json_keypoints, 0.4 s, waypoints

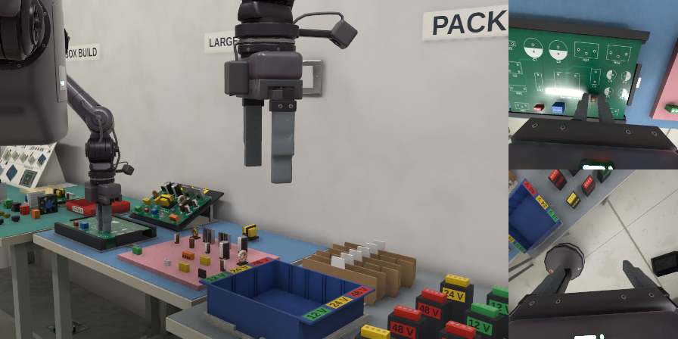R 389 -423 322, 0 0 -100, 0 -100 0, 110. L 179 449 33, 0 0 -100, 54 -84 0, 17. Base. Camera 230 -999 409, 24 96 -16, 97 -24 0
{"right": {"points": [389.1, -423.4, 442.2, 388.9, -358.4, 322.2, 388.9, -488.4, 322.1]}, "left": {"points": [179.3, 449.3, 152.9, 189.4, 433.7, 32.9, 169.4, 464.9, 32.9]}, "base": [0.0, 0.0, 0.000]}

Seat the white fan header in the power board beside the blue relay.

{"right": {"points": [388.8, -423.6, 442.1, 388.8, -358.6, 322.2, 388.8, -488.6, 322.1]}, "left": {"points": [182.3, 444.5, 168.8, 191.8, 428.5, 48.9, 172.9, 460.3, 48.8]}}
